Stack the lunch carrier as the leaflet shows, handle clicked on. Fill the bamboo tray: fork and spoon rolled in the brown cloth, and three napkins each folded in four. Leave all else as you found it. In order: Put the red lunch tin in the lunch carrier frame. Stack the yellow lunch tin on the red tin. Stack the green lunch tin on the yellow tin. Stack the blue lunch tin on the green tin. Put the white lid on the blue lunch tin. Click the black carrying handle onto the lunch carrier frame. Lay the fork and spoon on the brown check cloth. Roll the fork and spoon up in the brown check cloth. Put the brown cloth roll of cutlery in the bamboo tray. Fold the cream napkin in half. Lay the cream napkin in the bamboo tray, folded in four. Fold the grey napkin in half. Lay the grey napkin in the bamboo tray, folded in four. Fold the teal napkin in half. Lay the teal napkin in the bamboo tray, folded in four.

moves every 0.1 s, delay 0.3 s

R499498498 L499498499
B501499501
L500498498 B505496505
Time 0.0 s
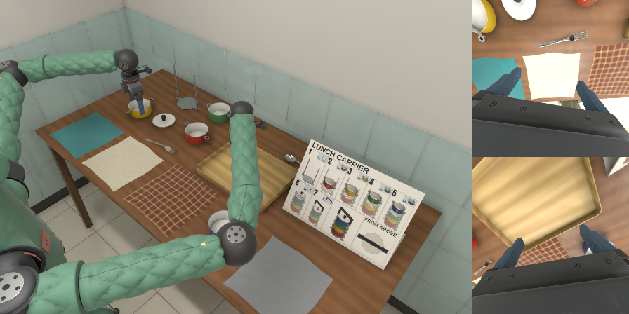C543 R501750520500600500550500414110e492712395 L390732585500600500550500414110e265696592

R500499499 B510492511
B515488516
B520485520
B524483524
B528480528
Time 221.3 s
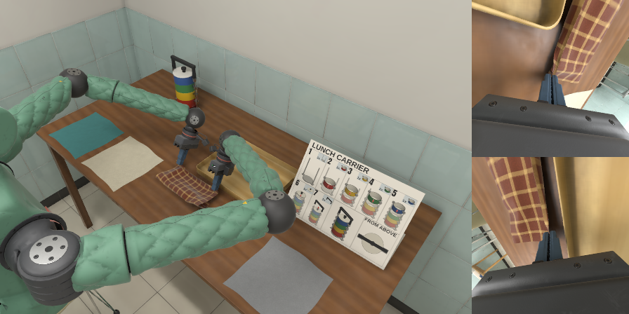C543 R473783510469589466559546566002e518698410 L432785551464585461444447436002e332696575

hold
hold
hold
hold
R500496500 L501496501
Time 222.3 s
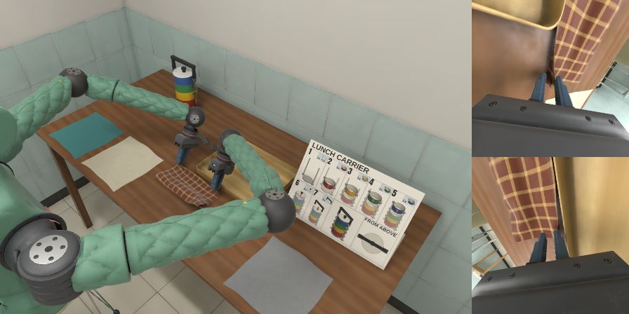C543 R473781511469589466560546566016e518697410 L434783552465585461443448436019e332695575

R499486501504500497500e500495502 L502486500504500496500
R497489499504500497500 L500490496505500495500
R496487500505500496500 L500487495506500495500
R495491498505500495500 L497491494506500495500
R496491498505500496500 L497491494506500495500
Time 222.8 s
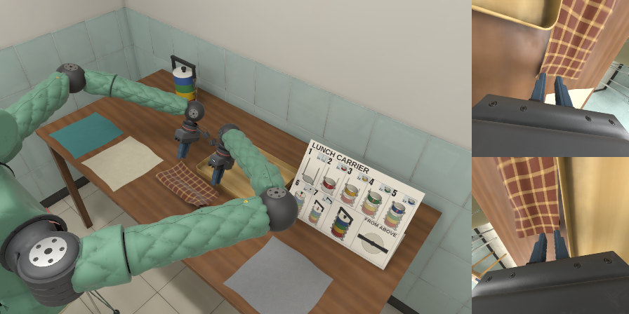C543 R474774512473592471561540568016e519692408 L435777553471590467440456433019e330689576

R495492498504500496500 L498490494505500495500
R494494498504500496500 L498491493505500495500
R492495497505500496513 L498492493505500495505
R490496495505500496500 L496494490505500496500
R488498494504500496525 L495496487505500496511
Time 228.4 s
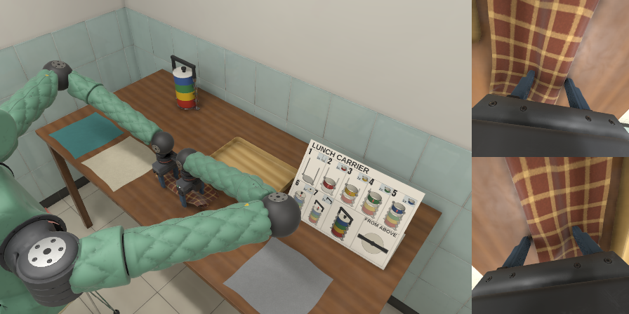C543 R451789502500600500569500573080e520694404 L425789527500600500432500427060e318689578

hold
L500498499500500500496
R499498499 L500498499
hold
R500499499500500500496 L499499499500500500496
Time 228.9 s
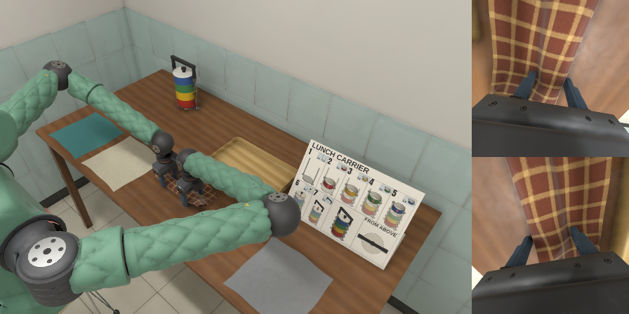C543 R451789502500600500568500573076e520694404 L425789527500600499432500427052e318689578

R500499499
R499499499500501500496 L500499499501500500496
hold
hold
hold
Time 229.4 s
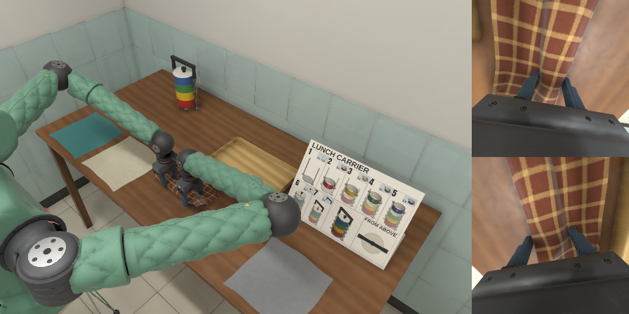C543 R451789502500600500569500573068e520694404 L425789527500600500432500427044e318689578

R500498499500500500496 L499498499500500499496
hold
R500499499501500500496 L500499499500500500496
L500499499
R499499499500500500497
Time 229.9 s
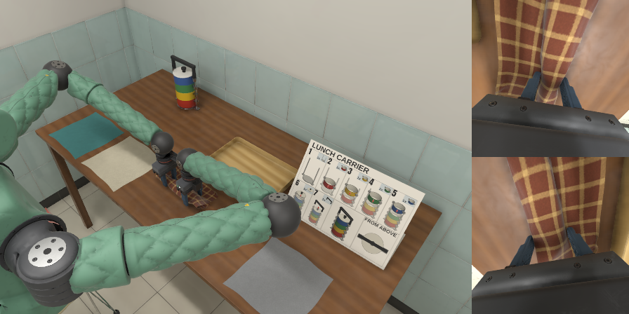C543 R451789502500600500569501572064e520694404 L425789527501600500432501427040e318689578

hold
hold
hold
R500498499500500500496 L500499499500500500496
hold
R500499500500500500497
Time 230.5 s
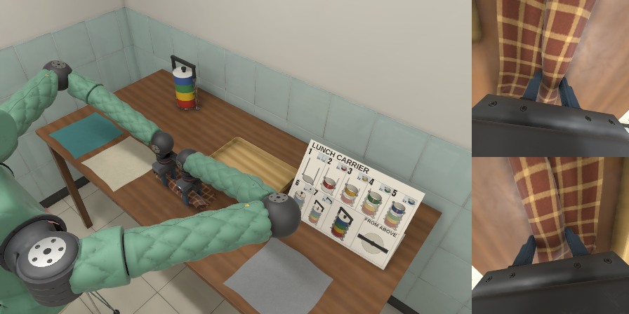C543 R451789502499600500569500572057e520694404 L425789527500600500432500427036e318689578

L499498499500500500496
hold
hold
R499498499500500500496 L500499499500500500496
hold
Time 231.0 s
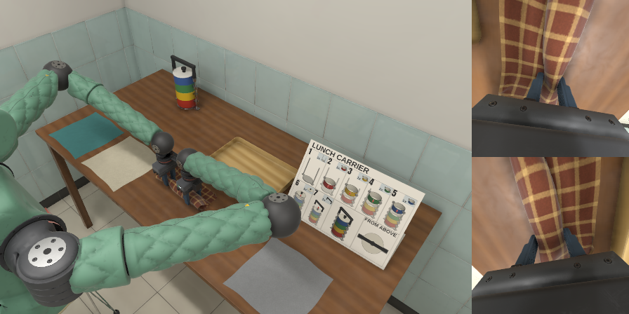C543 R451789502499600500569500573051e520694404 L425789527500600500432500427028e318689578

R500499499500500500497 L499499499500500500496
hold
hold
hold
hold
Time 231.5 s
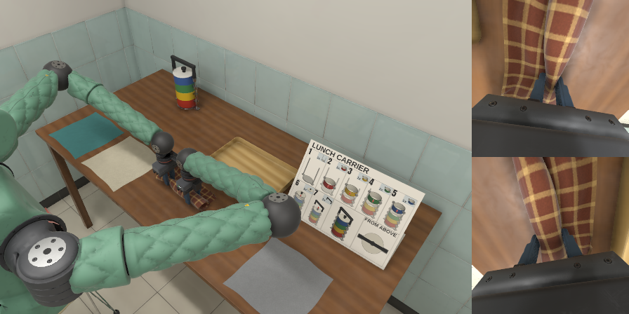C543 R451789502499600500569501573044e520694404 L425789527500600500432500427020e318689578

hold
R499499499500500499503
hold
hold
R500498499500500500497
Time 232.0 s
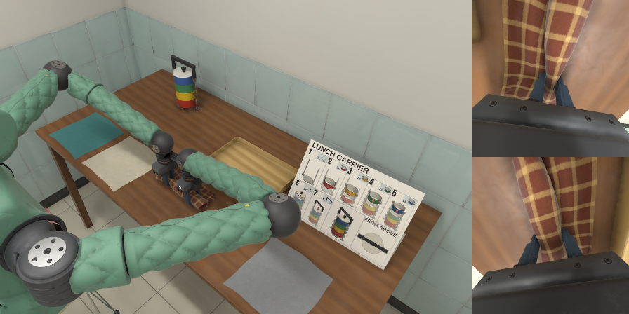C543 R451789502499600500569501572044e520694404 L425789527500600500432500427020e318689578

hold
hold
hold
hold
hold
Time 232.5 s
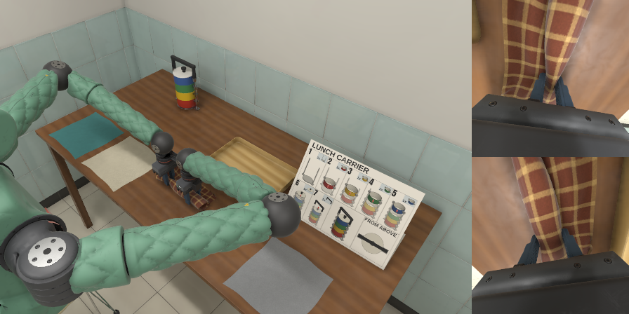C543 R451789502500600500569500573044e520694404 L425789527500600500432500427020e318689578

hold
R499499499501500500503
hold
hold
R499498499500500500497
hold
R500499499500500500509
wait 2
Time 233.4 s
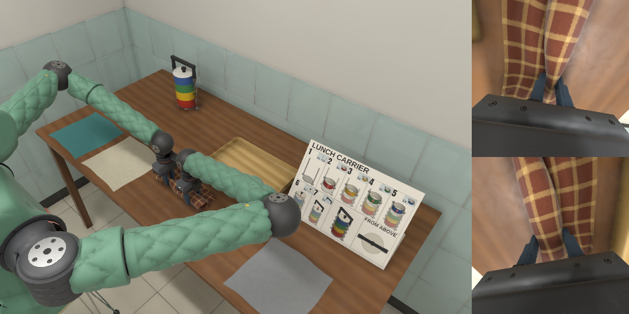C543 R451789502500600500569500572045e520694404 L425789527500600500432500427020e318689578

hold
hold
hold
hold
hold
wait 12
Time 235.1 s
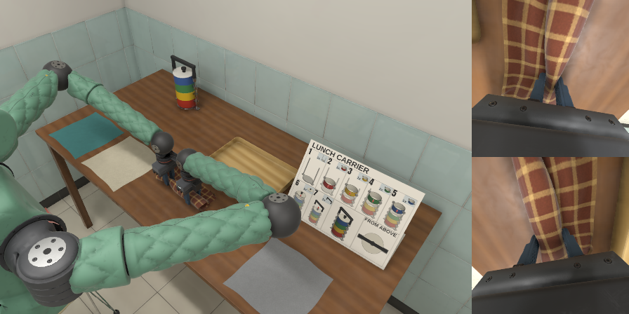C543 R451789502500600500569500572046e520694404 L425789527500600500432500427020e318689578

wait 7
R499498500500500500496 L500499500500500500496
hold
hold
R500499499500500500496 L499498499500500500496
hold
R499499499500500500496 L500499499500500500497
L500499499
R500499499500500500496 L499499499501500500497
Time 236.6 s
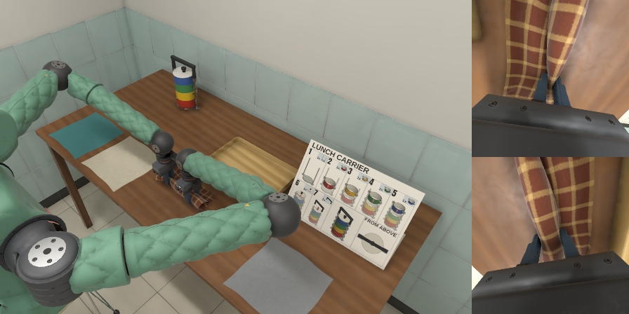C543 R451789502500600500569500573038e520694404 L425789527500600499432500427013e318689578

hold
R499499499500500500496
R499499499 L500499499
R500498499500500500496
R500498499
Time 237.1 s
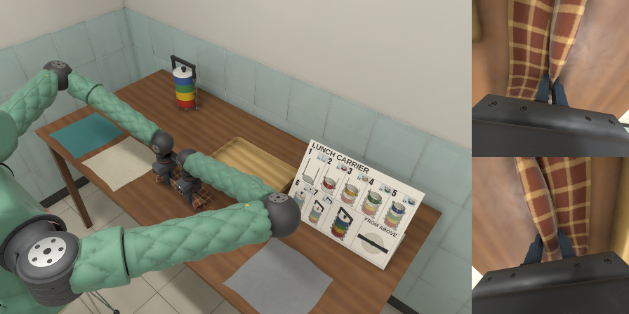C543 R451789502500600500569500573026e520694404 L425789527500600500432500427008e318689578

R499499499500500500496
R499499499 L500499499500500500500
R500499499500499500496
hold
R499499499500500500496
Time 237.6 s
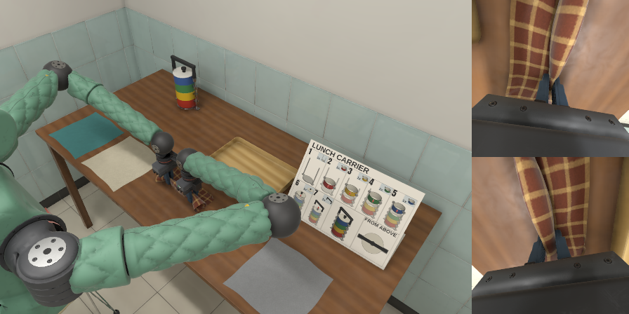C543 R451789502499600500569501572019e520694404 L425789527500600500431500427008e318689578

hold
hold
hold
R500495499 L500495500e503498500
R501491499 L501491500e503496500
R502487499500499499500 L502486501e503495500
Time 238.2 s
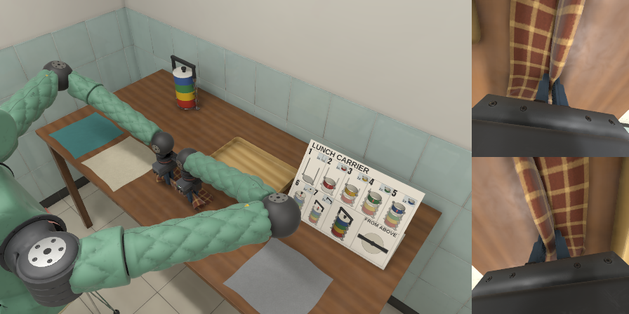C543 R451789502499600500569500572018e520694404 L425789527500600500431500427008e318689578

R502483499e499497502 L502483501e503494500
R503478500e501490499 L502478501
R504476500 L503476501
R506474500 L505475502
R507475500500498500500 L507476502
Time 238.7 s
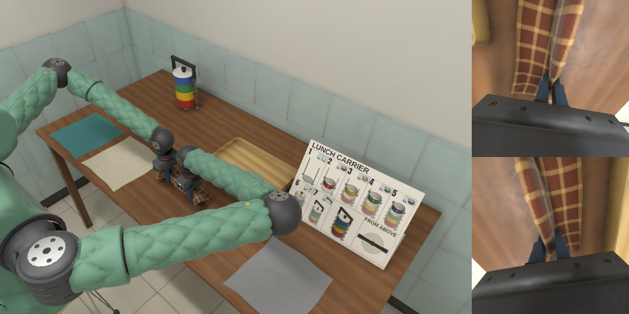C543 R452784503500600500569500572018e520692404 L426784527500600500431500427008e318686578

R510476500 L510477501
R511479499 L511479500
R513479498 L513479500e515491497
R516479498 L515480499
R517482498 L517482499
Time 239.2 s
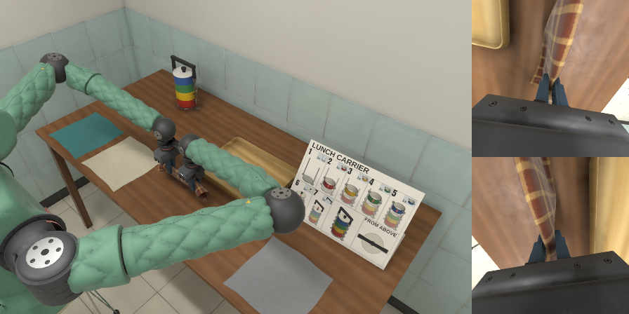C543 R456772504500600501569499573018e521685400 L429772528500600499431500427008e319680578

R518486498e502494492 L518485500
R520488499 L520488501
R521491499 L521491500
R522494499 L521494500
R523496500 L523495501
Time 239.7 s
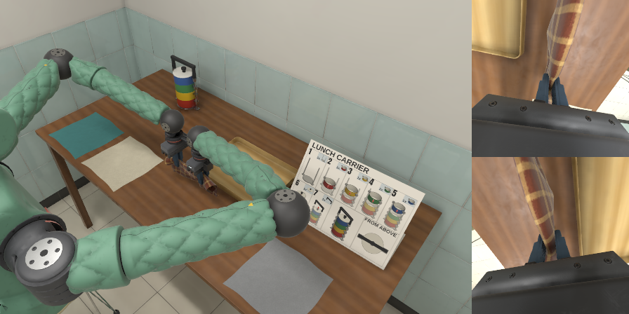C543 R466762504500600501569499573018e523679393 L439763528500600500431500427008e328675576

R523497500 L523497502e524502494
R523498500 L523498502
R523498501 L523498501
R523498501 L523498501
R523498501e500501500 L523498502
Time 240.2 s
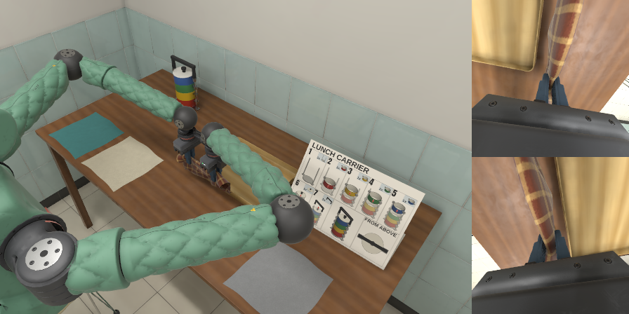C543 R478761504500600500569500573018e524679388 L452761528500600500431500427008e339675573

R522498502 L523498503
R521498504 L521498505
R520499506 L521499506e521504492
R519501508 L520501508
R519501510 L519501510
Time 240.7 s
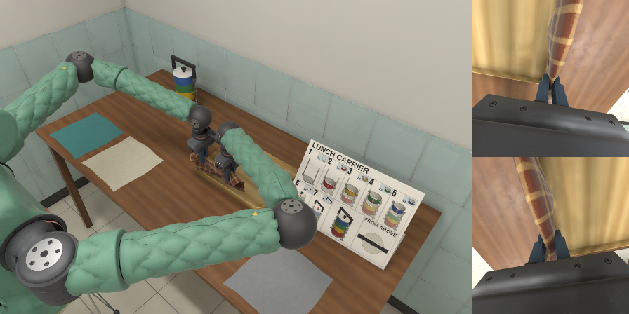C543 R492760505500600500569500573018e524679385 L465761529500600500431500427008e349676570

R517501512 L518502512
R516502514 L517502514
R515502515e496504521 L516503515
R515502516 L516503516
R515502517 L516502516
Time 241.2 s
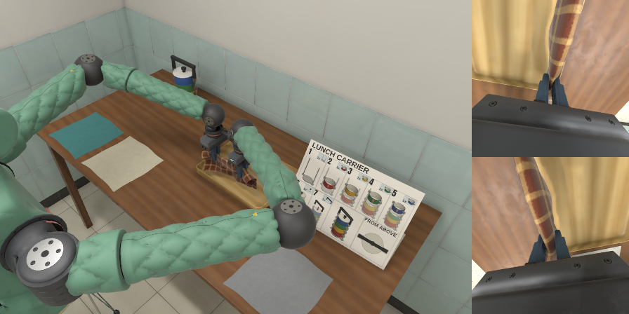C543 R503762511500600500569500573018e524681389 L476762535500600499431499427008e357678567

R515503517 L515503516e519509491
R515503517 L516503517
R515503516 L516502516
R514503516 L515503516
R514502517e493508524 L515503516
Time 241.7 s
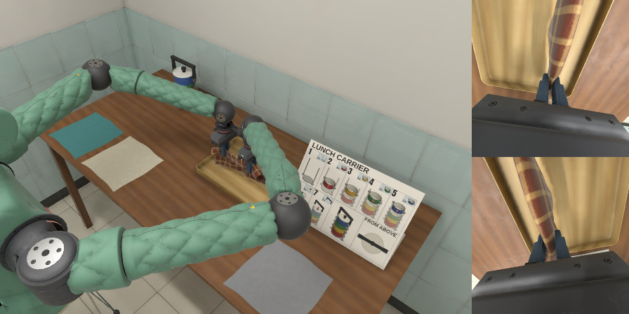C543 R512764520500600500569500573018e522682396 L486765544500600500431499427008e364681563

R513502515e493508524 L514502514
R510501512e494509520 L511501511
R507500509e494509518 L508500508
R504499506e495508515 L506499506
R501500503e496509514 L502500503
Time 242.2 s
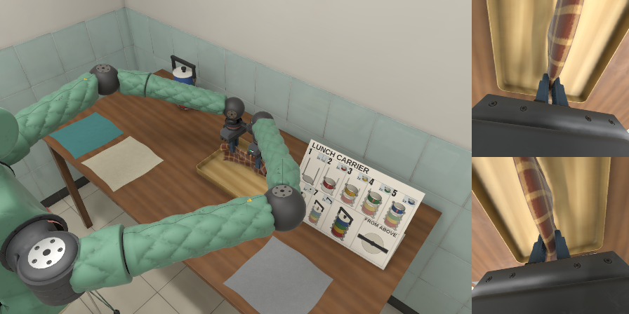C543 R521767528500600500569500573018e520684404 L494767552500600499431499427008e370684560

R499498502e496507511
Re496507510
L499498500
hold
hold
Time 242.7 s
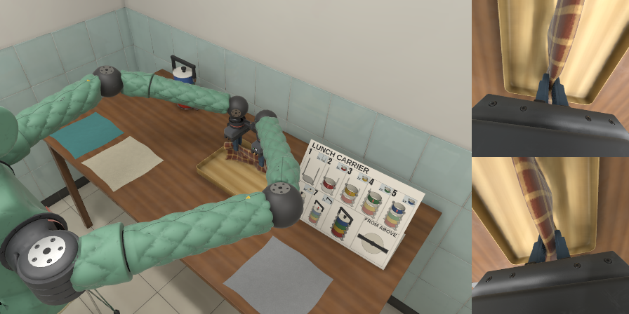C543 R523767531500600500569500573018e520685405 L497768554500600500431500427008e372685559

hold
hold
hold
hold
hold
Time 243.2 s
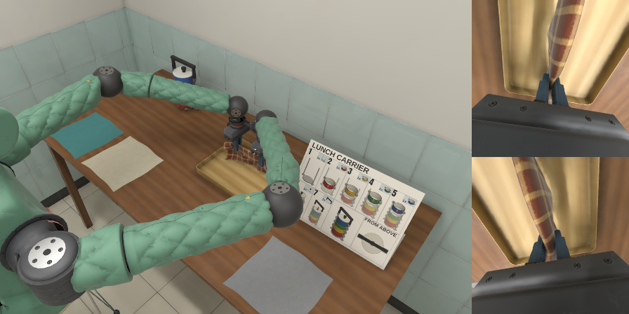C543 R523767531500600500569499573018e520685406 L497768554500600500431500427008e372685559

hold
R498499501 L500499500501500499500
R499500502501499499500 L501500502
R500500503502499498500 L501501503501500498500
R501501503502499498500 L502501503502500498500
R501502504502499498500 L502502503503500498500
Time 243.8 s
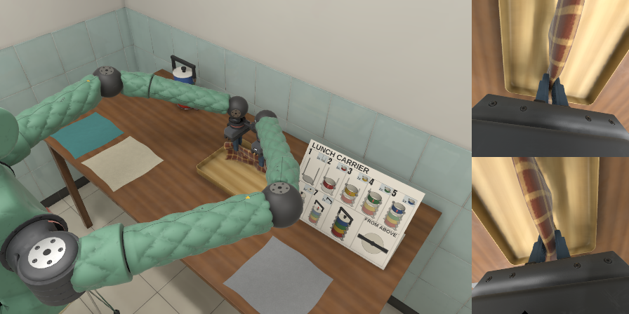C543 R524768531501600501569499573018e520685406 L497768555500600501431501427008e372685559

R501502504502499498500 L502502503503500498500
R501502504502499498500 L502502503502500497500
R501501504502499498500 L503501503502500497500
R500502504503499498500 L502501504502500498500
R500502504 L502502503502500498500
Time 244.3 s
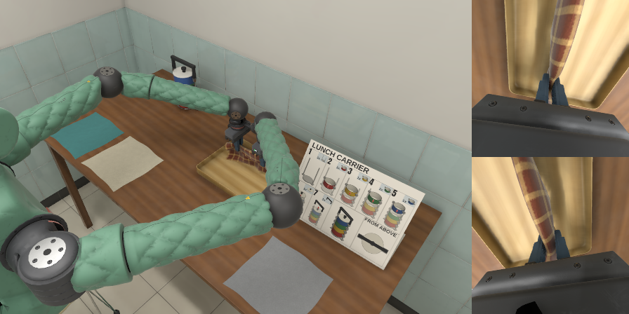C543 R525770533505600504568494573018e520686406 L499770557503600504431506427008e372686559

R501502503502499498500 L503502503502500497500
R501501504503499498500 L503501504503500497500e509505495
R500501504503499498500 L502501504503500497500
R501501504502499498500 L503501503502500497500
R501502504502499498500 L502503503502500498500
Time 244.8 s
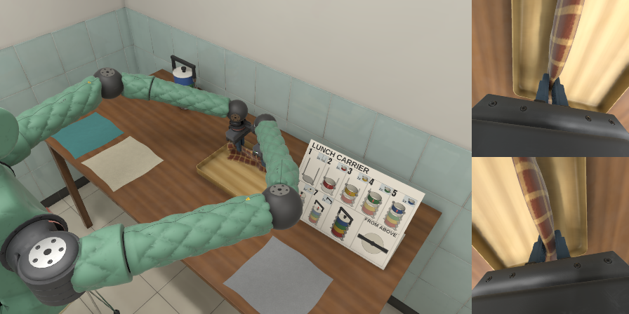C543 R527772535508599509568488572018e520687405 L501772559508599509432512428008e372686559

R501502504503499498500e497506509 L502503503503500498500
R501502504503499497500 L503502503503500497500
R501501504503499497500 L503501503503500497500
R500502504503499498500 L502502503503500497500
R501502504503499498500 L502502503502500497500
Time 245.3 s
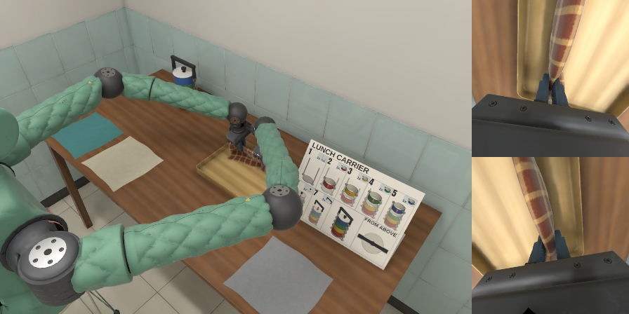C543 R529774537513598514567481571018e520687406 L503774561512598514432518429008e372686559

R501502504503499497500 L502502503502500497500
R500502504502499497500 L502501503503500497500
R500502503502499498500 L503502503503500497500
R500502504503499498500 L503501503503500497500
R501502504503499497500 L502502503503500497500
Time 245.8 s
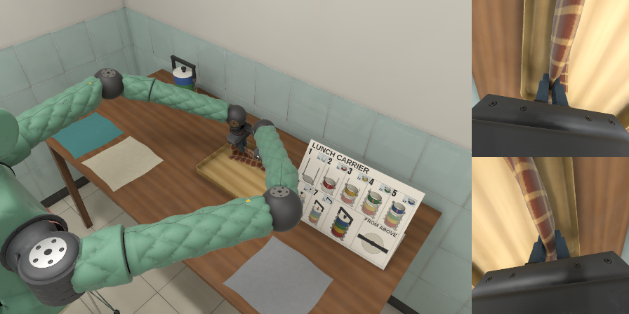C543 R531776539517597519566475570018e520689405 L504776563516597519433525430008e372687559

R500502504503499497500 L502502503503500497500
R500502504503499497500 L502502503503500497500
R501502504503499498500 L503501504503500497500
R501502504503499498500 L503501503502500497500
R500502504503499497500 L503502503503500497500e509509494
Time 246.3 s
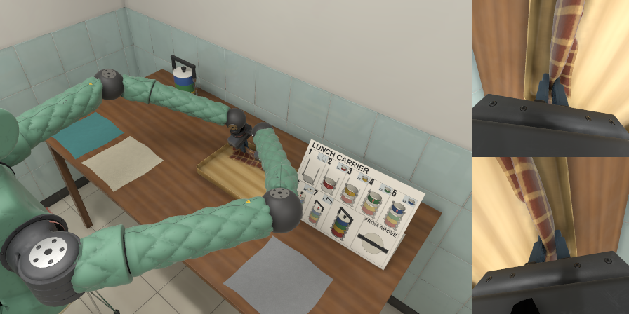C543 R533778541521595524565468569018e520690405 L506778565520595523435531431008e372688559

R500502504503499497500 L502502503503500497500
R500501504503499497500 L502500503503500497500
R500501504503499497500 L502501503503500497500
R501501504503499497500 L503501504503500496500
R501501504503499497500 L503502503503500497500
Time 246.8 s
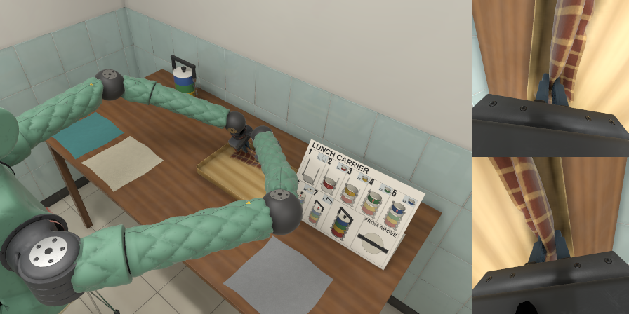C543 R534780543525592529564462567018e520691405 L508780567525593528436537433008e373688558

R501502504503499497500 L503501503503500497500
R500502504503499497500 L503501503503500497500
R500502504503499497500e496506511 L502501504503500497500
R500502504503499497500 L502501503503500496500
R500501504503499497500 L502501503503500496500
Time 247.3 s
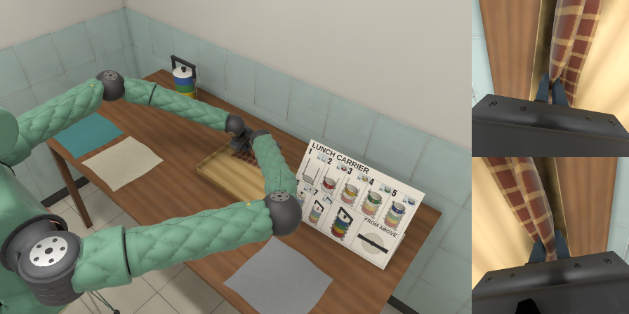C543 R537782545531589535561454564018e520693405 L510782569530589534439545435008e373689558

R500502504503499498500 L502502503503500497500
R500501503502499498500 L502501502
R500500502501499498500 L501500501502500498500
R498499502501499499500 L500499501
R497498501
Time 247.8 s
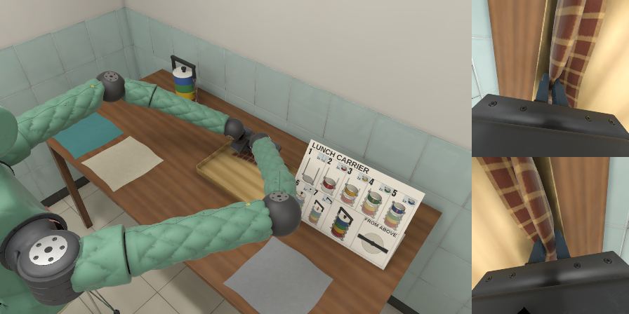C543 R538783547534585539559448562018e520694405 L512784571534586538441551438008e374690558

hold
hold
hold
R497498500501500499500 L499498499501500499500
R497498499501500498500 L499497499502500498500
R496498499502499498500 L499497499502500498500
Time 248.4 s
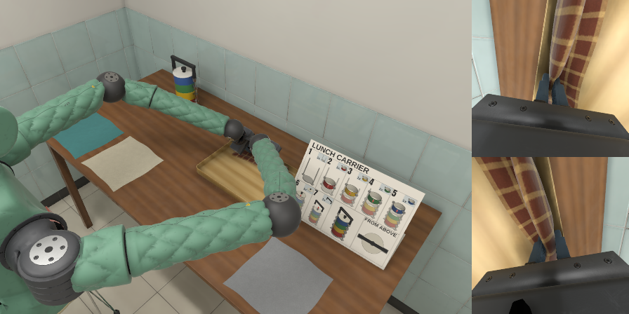C543 R538784548535585540558447561018e520694405 L512784571535585540442553438008e373690558

R497498499503499497500 L498497498503500497500
R497498499503499496500 L498498497504500496500e504506497
R496498499504499496500 L498498498504500496500
R496498499504499496500e499507501 L498498498504501496500
R496497499505499496500e499505502 L498497498504501496500
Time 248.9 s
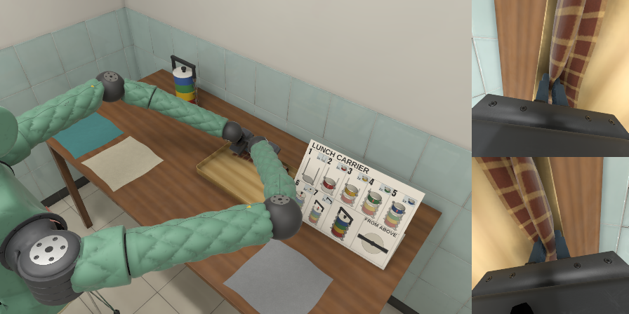C543 R538783547539581543557442559018e520695404 L512784571538582543444558441008e373690558

R495498499505499496500 L497497498504500496500
R496498498504499496500 L498497498504500495500
R496499498504499496500 L498498498505500495500e504507497
R496499499504499495500 L497498498505500496500
R496498499504499496500 L498498498504500497500
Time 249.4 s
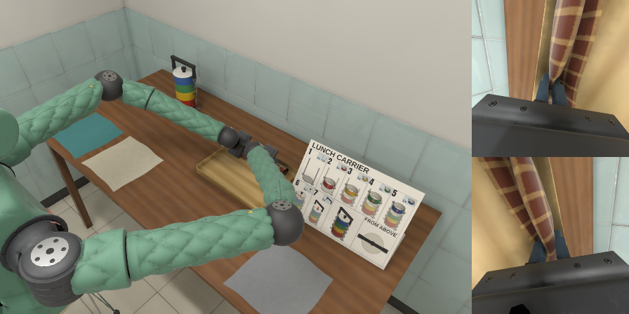C543 R537783547544574550552433553018e521697400 L511783570544575549448566446008e371690559

R496498499503499497500 L498498498503500497500
R497498499502499497500 L498497498502500497500
L498498499501500498500
L499498500501500499500
L499498500
